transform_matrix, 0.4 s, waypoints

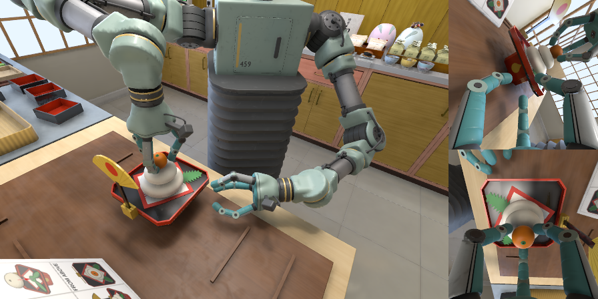R 424 -286 166, 0 0 -100, 40 -92 0, 42, tips 0 -29 146, 24 14 146, -26 16 146. L 452 -147 74, -9 -99 -13, -1 -13 99, 45, tips 0 31 147, 26 -15 147, -26 -15 146. Base. Camera 816 -183 515, -77 10 -63, 8 100 5
right matrix: 0.916 0.402 0.004 0.424 0.402 -0.916 -0.001 -0.286 0.003 0.003 -1.000 0.166; gripper: 0.042; thumb: 0.000 -0.029 0.146; index: 0.024 0.014 0.146; middle: -0.026 0.016 0.146
left matrix: 0.996 -0.013 -0.086 0.452 -0.087 -0.126 -0.988 -0.147 0.002 0.992 -0.127 0.074; gripper: 0.045; thumb: 0.000 0.031 0.147; index: 0.026 -0.015 0.147; middle: -0.026 -0.015 0.146
base: 0.000 0.000 0.000

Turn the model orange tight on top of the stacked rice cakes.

right matrix: 0.916 0.402 0.004 0.424 0.402 -0.916 -0.002 -0.286 0.003 0.003 -1.000 0.166; gripper: 0.059; thumb: 0.000 -0.037 0.146; index: 0.032 0.019 0.146; middle: -0.032 0.019 0.146
left matrix: 0.996 -0.020 -0.087 0.452 -0.089 -0.134 -0.987 -0.146 0.008 0.991 -0.135 0.074; thumb: 0.000 0.030 0.147
base: 0.000 0.001 0.000
